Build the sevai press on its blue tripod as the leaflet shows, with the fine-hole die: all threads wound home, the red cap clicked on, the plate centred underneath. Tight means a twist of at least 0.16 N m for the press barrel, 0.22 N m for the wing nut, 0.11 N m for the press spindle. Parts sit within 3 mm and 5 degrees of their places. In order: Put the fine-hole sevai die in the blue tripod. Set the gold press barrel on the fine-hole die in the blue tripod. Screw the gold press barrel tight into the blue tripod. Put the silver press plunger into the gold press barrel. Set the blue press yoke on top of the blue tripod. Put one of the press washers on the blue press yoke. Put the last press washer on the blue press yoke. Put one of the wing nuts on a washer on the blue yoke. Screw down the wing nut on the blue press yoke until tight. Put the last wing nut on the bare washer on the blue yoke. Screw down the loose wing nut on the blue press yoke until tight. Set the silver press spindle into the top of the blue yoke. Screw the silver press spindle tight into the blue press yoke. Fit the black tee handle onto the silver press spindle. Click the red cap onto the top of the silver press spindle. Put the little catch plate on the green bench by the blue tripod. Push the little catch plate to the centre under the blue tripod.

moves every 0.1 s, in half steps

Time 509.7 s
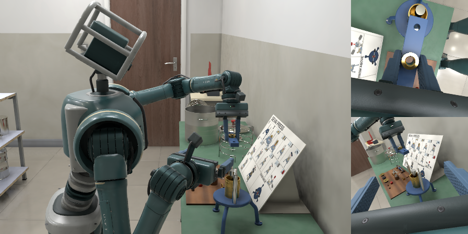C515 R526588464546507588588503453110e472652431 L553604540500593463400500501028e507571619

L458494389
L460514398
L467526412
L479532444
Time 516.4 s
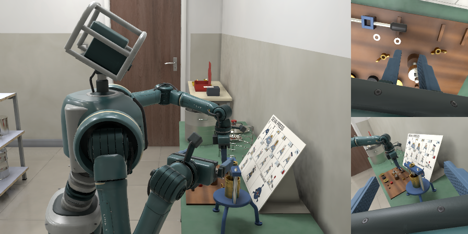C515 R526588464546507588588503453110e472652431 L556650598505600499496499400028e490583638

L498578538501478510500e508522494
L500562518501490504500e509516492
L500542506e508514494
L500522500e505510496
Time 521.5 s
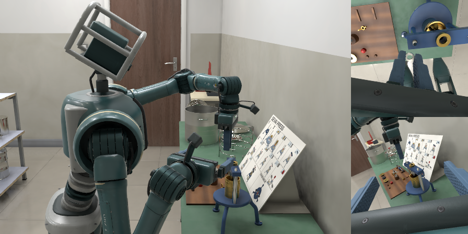C515 R526588464546507588588503453110e472652431 L548609532500600501466501406015e515561599

L500516487
hold
hold
hold
L503502500
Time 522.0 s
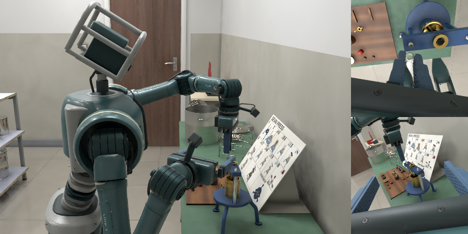C515 R526588464546507588588503453110e472652431 L548611531500600500465500406015e515562598

L506504498
L507506496
L509506498
L510506497
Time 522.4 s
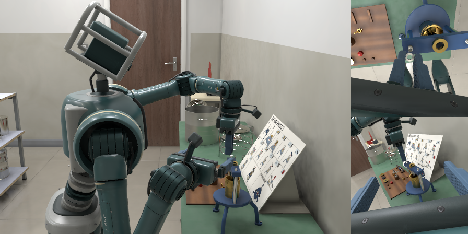C515 R526588464546507588588503453110e472652431 L550612530500600500465500406015e516563597

L510506497
L509506498502500499500
L507506499
L506508498
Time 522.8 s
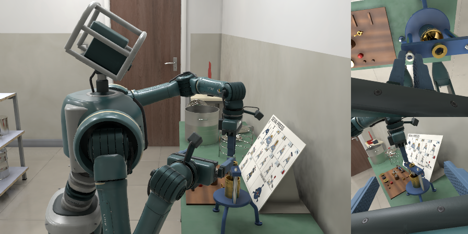C515 R526588464546507588588503453110e472652431 L552613530500600500465500406015e516564596

L504510499
L500512500
L500512500
L500512500
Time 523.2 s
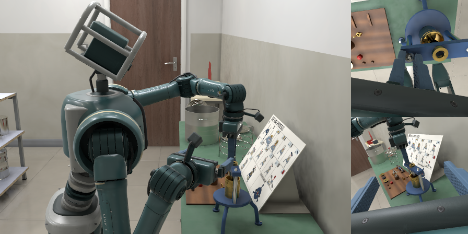C515 R526588464546507588588502453110e472652431 L552615530501600500465500406015e516564596

L500500500
hold
hold
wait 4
L500502500
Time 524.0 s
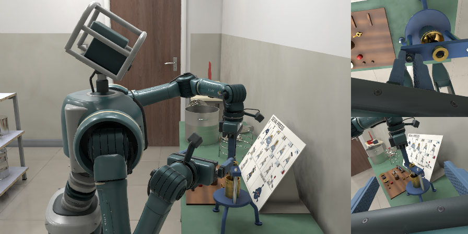C515 R526588464546507588588503453110e472652431 L552615530500600500465500406015e516564596

L500504500
L500506500
L500506500
L500508500
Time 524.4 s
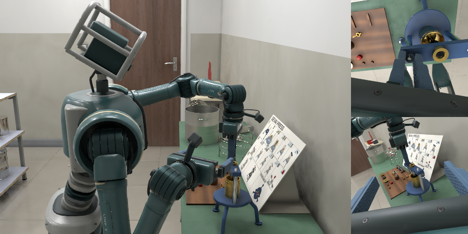C515 R526588464546507588588502453110e472652431 L552615530500600500465500406015e517565596

hold
L500506500
hold
hold
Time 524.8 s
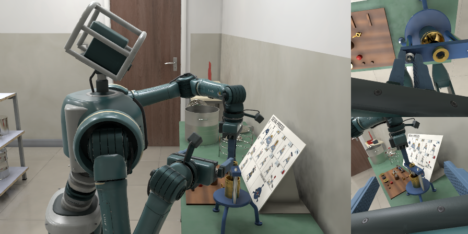C515 R526588464546507588588503453110e472652431 L552616530500600500465500406015e517565596

hold
L502504499
L502506499
hold
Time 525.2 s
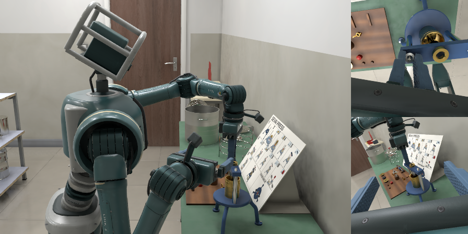C515 R526588464546507588588503453110e472652431 L552616530500600500465501406015e517565596

hold
L500506500
hold
hold
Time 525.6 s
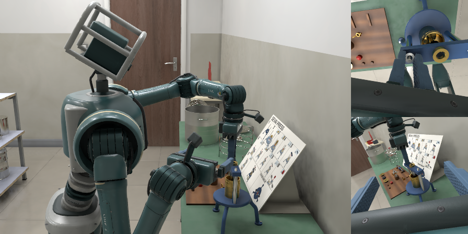C515 R526588464546507588588503453110e472652431 L552616530500600500465500406015e517565596

hold
L498506501
L500506503
hold
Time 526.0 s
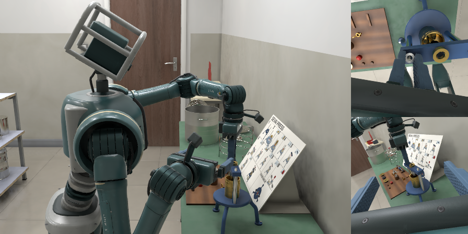C515 R526588464546507588588503453110e472652431 L552616530501600500465500406015e517565596

L503504503
L503506500
hold
hold
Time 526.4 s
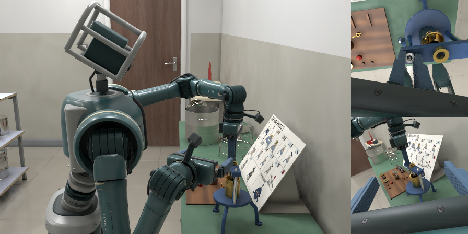C515 R526588464546507588588502453110e472652431 L552616530500600500465500406015e517565596

hold
L503506497
L500506497
L497504497
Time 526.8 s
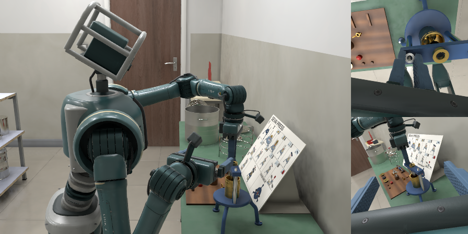C515 R526588464546507588588502453110e472652431 L552616530500600501465501406015e517565595

L502504499
hold
L502506499
hold
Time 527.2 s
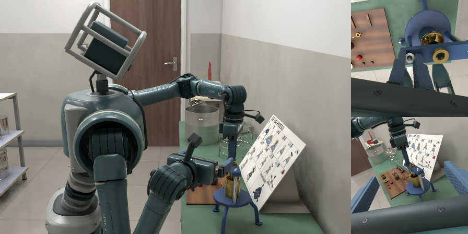C515 R526588464546507588588503453110e472652431 L552616529500600500465501406015e517565595

L500508500
hold
L497506500
L494506502
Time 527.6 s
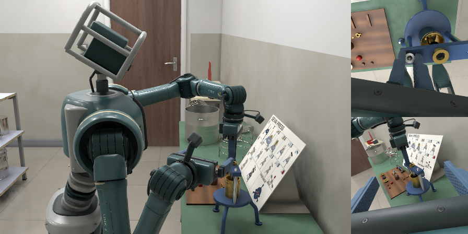C515 R526588464546507588588503453110e472652431 L552616529501600500465500406015e517565596

hold
L493504504
L495504504
L501504504
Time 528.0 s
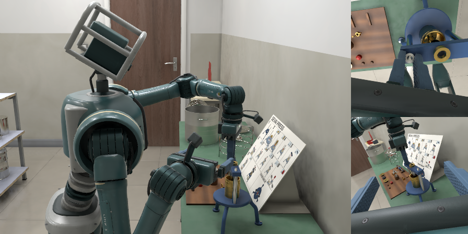C515 R526588464546507588588503453110e472652431 L552616530501600500465500406015e516565596

L504504505
L505506503
L508506503
L511506507
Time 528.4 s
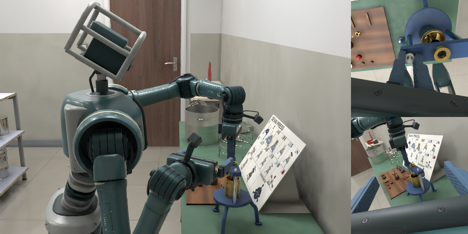C515 R526588464546507588588502453110e472652431 L552616530500600500465500406015e517566596

L514506504
L514504504
L513504502
L507506502
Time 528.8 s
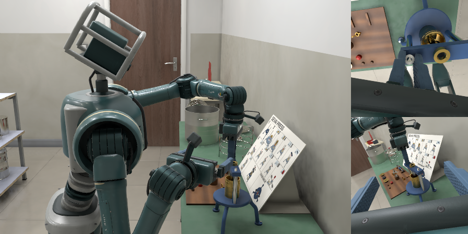C515 R526588464546507588588502453110e472652431 L552616530499600500465500406015e517566596

L503506503
L498506501
L498504501
L497504500
